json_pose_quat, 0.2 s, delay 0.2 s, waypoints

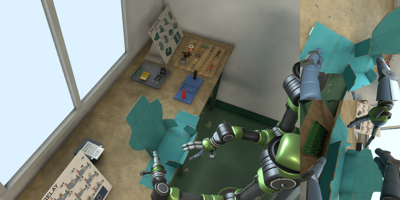R 456 64 914, 71 61 -35, 27 22 94, 120, tips 0 -69 146, 12 68 147, -12 68 147. L 581 215 897, 39 -51 -77, 36 -68 64, 126, tips 0 75 146, 12 -74 147, -12 -73 147. Base. Camera 249 864 2243, 32 -58 -75, -88 -48 0
{"right": {"position": [0.456, 0.064, 0.914], "rotation": [0.237, 0.346, 0.744, 0.521], "gripper": 0.120, "thumb": [0.000, -0.069, 0.146], "index": [0.012, 0.068, 0.147], "middle": [-0.012, 0.068, 0.147]}, "left": {"position": [0.581, 0.215, 0.897], "rotation": [0.315, 0.907, 0.246, 0.132], "gripper": 0.126, "thumb": [0.000, 0.075, 0.146], "index": [0.012, -0.074, 0.147], "middle": [-0.012, -0.073, 0.147]}, "base": [0.000, 0.000, 0.000]}

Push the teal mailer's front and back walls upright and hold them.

{"right": {"gripper": 0.119, "index": [0.012, 0.067, 0.147], "middle": [-0.012, 0.067, 0.147]}, "left": {"position": [0.589, 0.203, 0.888], "rotation": [0.333, 0.873, 0.358, 0.000]}}
